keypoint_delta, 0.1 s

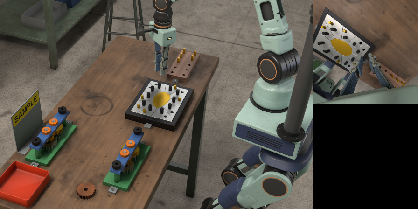R 49 1029 1540, 0 100 -2, -53 1 85, 21. Base. Camera 1126, 2 62 79, 100 -3 0

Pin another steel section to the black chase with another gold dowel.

R527500553500501502498500502 B500500500
